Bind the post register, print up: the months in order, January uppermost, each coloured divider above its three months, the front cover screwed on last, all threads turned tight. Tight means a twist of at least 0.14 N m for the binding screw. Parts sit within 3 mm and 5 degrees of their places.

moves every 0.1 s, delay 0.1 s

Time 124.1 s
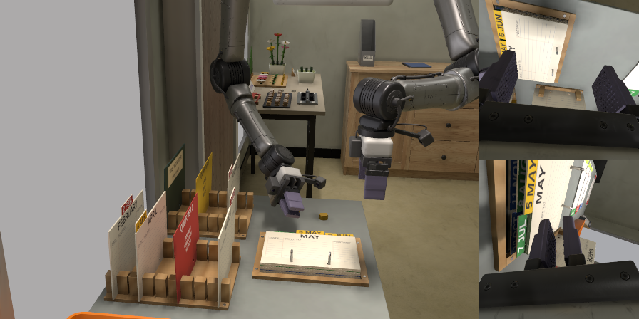C519 R533633526521539410538412470013e492568627 L566601488500600500489500401094e632552537

R494482469502487513500
R491481471502488513500
R487480473504488514500
R481478472505489515500
R476476473508491515500
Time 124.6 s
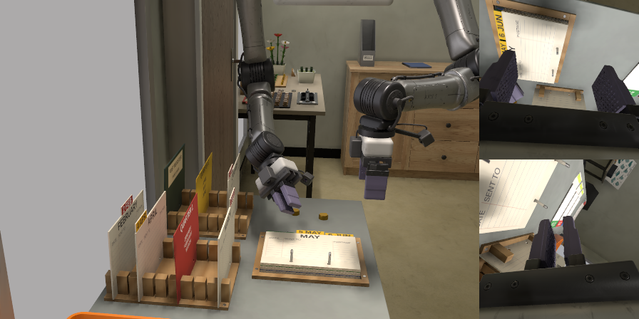C519 R528622510530550419565427479013e512568624 L567601488500600500489500401094e632552537

R472474476510492514500
R468473478512493514500
R464473479513494513500
R460474480513495513500
R457477483514496512500
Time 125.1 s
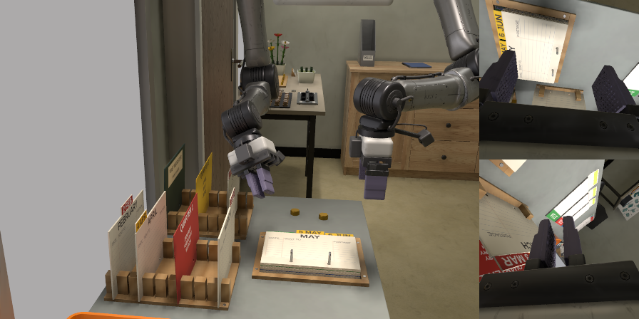C519 R511608497525572435584451477013e514570609 L567601488500600500488500401094e632552537

R454481485515496511500
R452485487516495511500
R450491489516494510500
R450495491516494509500
R450499493516494508500
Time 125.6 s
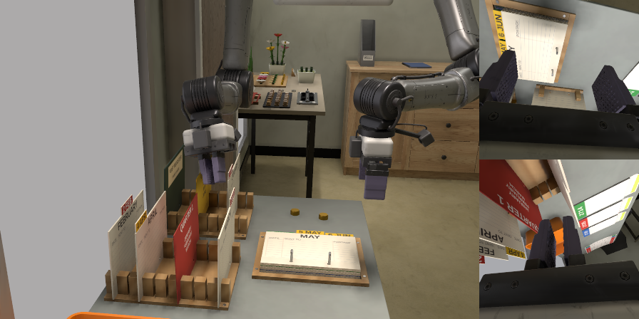C519 R485600489513591461594476475013e496570589 L567601488500600500489500401094e632552537

R452502494516493508500
R455505496517492507500
R459505497517492506500
R466505499514493505500
R475507500511495504500
